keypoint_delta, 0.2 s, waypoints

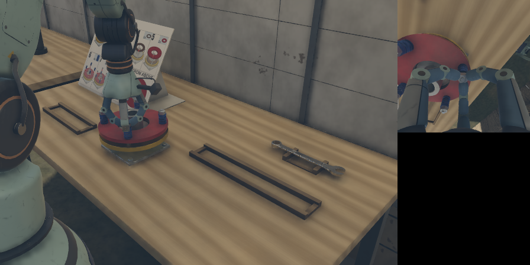R -183 436 827, 0 100 0, -77 0 -63, 12, tips 0 -15 132, 11 7 132, -12 7 132. Base. Camera 544, 0 48 88, 100 0 0

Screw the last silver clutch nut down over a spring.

R500500500492499491508499510t500504497i492495495m506496495
